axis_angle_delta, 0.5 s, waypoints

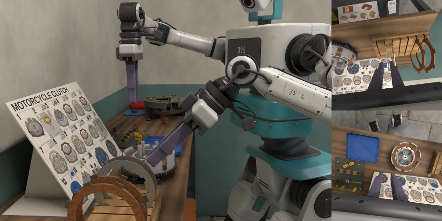R 488 -71 1040, 0 0 -100, 38 93 0, 26. L 506 273 962, 65 -28 -71, 38 92 -2, 20. Base. Camera 657 900 1196, -27 -94 -20, -96 28 -2

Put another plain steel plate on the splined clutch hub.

right position: 0.0 0.0 0.0
left position: 1.5 -0.5 -1.5; rotation: -1.00 0.02 -0.03 0.6
base: 0.0 0.0 0.0
